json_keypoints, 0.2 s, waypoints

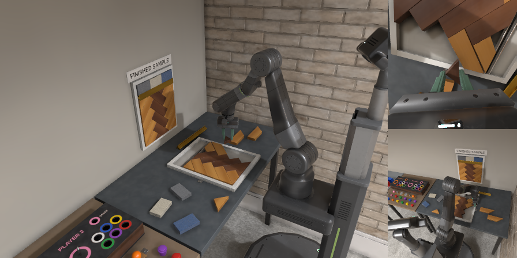R 485 -155 82, -1 -1 -100, 94 34 -1, 34. Base. Camera -152 1126 946, 49 -72 -49, -84 -54 -5
{"arm": {"points": [486.5, -154.0, 202.3, 460.2, -163.9, 82.6, 510.5, -145.5, 82.0]}, "base": [0.0, 0.0, 0.000]}

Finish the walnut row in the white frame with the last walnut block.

{"arm": {"points": [523.1, -109.9, 199.9, 499.0, -115.0, 80.0, 546.6, -105.2, 79.8]}}
